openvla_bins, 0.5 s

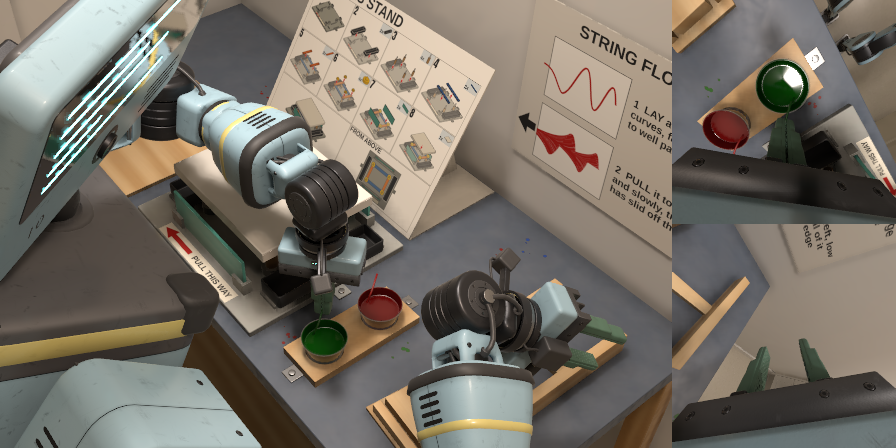R 318 149 1053, 86 27 43, 49 -68 -55, 42. L -18 113 1241, 0 72 69, -97 -15 16, 1. Base. Camera 995, -1 -72 -69

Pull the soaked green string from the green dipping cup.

128 128 128 128 128 128 97 127 124 119 128 128 128 0 128 128 128
